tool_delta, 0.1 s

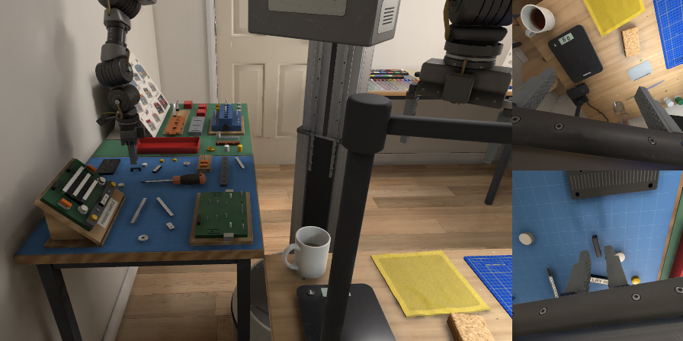R -397 545 1100, 0 100 0, -20 0 98, 20. L 298 227 525, 0 100 0, 81 0 -59, 110. Camera 590, 1 47 88, 100 -2 0

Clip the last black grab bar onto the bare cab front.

R500500500 L500501500
